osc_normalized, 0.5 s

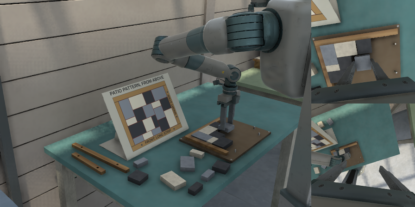R 498 -159 1358, 0 0 -100, 0 -100 0, 128. L 439 23 937, -1 0 -100, 45 -89 0, 57. Base. Camera -786 847 1628, 87 -32 -38, -35 -94 1

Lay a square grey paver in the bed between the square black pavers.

[0.000, 0.000, 0.000, 0.000, 0.000, 0.000, -1.00, 0.016, 0.011, -0.106, 0.001, -0.009, 0.000, 0.27, 0.000, 0.000, 0.000]
